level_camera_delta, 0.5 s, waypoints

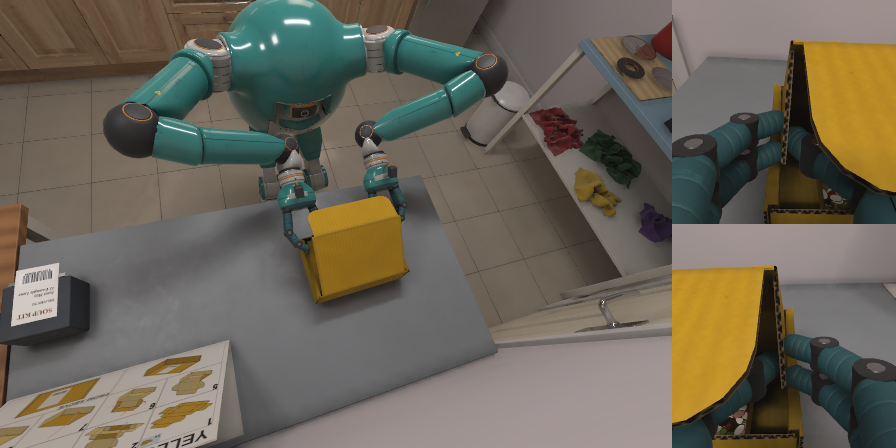R 39 692 256, 30 32 -90, -95 -1 -32, 0, tips 0 -9 145, 12 7 146, -12 7 146. L 246 693 325, 29 31 -91, -95 1 -30, 0, tips 0 7 145, 12 -6 146, -12 -7 146. Base. Camera 798, 14 90 41, 99 -15 0

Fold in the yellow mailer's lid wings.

R500501499500500500538t500477501i500524500m500523501 L500500499500500500500t500477486i500519490m500520489 B500500500
